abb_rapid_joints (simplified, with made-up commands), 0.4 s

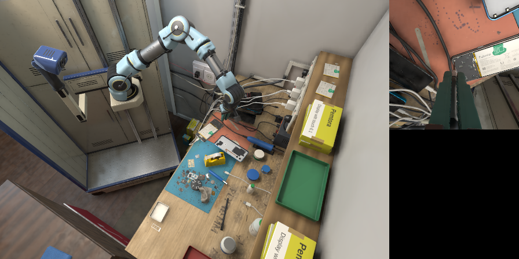R joints 4 53 -51 90 -129 -72 19, 640 -419 77, -1 23 -97, -100 -2 1, 7. Torso joints 588. Camera 317 -1052 970, 14 56 -82, 96 -28 -3
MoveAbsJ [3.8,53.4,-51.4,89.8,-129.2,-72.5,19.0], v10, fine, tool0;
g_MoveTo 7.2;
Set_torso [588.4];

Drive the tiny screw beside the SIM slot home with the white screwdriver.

MoveAbsJ [4.5,53.8,-45.4,83.4,-143.4,-72.8,-15.9], v80, fine, tool0;
g_MoveTo 0.0;
